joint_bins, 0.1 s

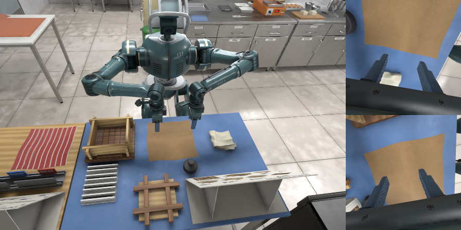R joints 94 30 -86 103 -85 96 -16, 436 -92 138, 0 -1 -100, -100 2 0, 60. L joints 114 28 -110 103 109 -78 -22, 434 89 136, 0 0 -100, -100 2 0, 60. Torso joints 320. Base. Camera 1059 -123 862, -68 12 -72, 13 99 4

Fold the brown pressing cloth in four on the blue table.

128 128 128 128 128 128 128 139 128 128 128 128 128 128 128 139 128 128 125 128
